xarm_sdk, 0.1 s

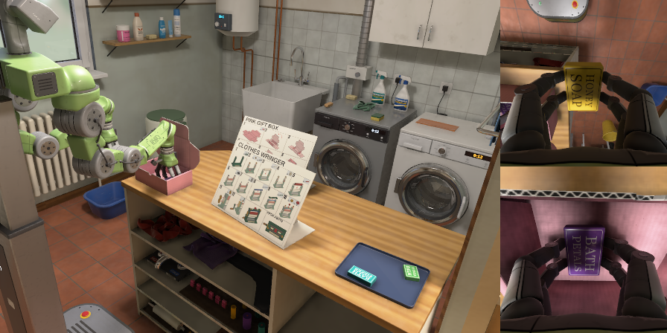R 562 -46 868, 0 0 -100, 0 100 0, 51, tips 18 -32 147, 18 35 147, -18 34 147, -18 -33 147. L 428 199 960, 0 0 -100, 0 100 0, 47, tips 18 31 147, 18 -32 146, -18 -32 146, -18 32 146. Base. Camera -558 -1305 1739, 74 52 -43, 59 -80 4
right.set_servo_cartesian([561.6, -46.0, 867.9, 179.9, 0.0, 179.8])
right.set_gripper_position(343)
right.move_thumb(18.4, -32.1, 147.0)
right.move_index(18.4, 34.8, 146.7)
right.move_middle(-18.4, 33.7, 146.7)
right.move_ring(-18.4, -33.1, 146.6)
left.set_servo_cartesian([428.1, 198.8, 959.9, 180.0, 0.1, -179.9])
left.set_gripper_position(317)
left.move_thumb(18.5, 30.9, 146.6)
left.move_index(18.4, -32.1, 146.4)
left.move_middle(-18.4, -31.7, 146.4)
left.move_ring(-18.4, 31.5, 146.4)
base.move(0.0, 0.0, 0.0)

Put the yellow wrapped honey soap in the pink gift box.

right.set_servo_cartesian([561.0, -46.6, 866.4, 179.9, 0.0, 179.8])
right.set_gripper_position(357)
right.move_thumb(18.4, -32.0, 146.6)
right.move_index(18.4, 36.0, 146.5)
right.move_middle(-18.4, 34.9, 146.6)
right.move_ring(-18.4, -33.2, 146.2)
left.set_servo_cartesian([428.0, 198.7, 960.1, 179.9, 0.1, -179.9])
left.set_gripper_position(219)
left.move_thumb(18.4, 20.9, 144.5)
left.move_index(18.4, -17.6, 143.5)
left.move_middle(-18.4, -19.3, 144.2)
left.move_ring(-18.4, 19.5, 144.2)
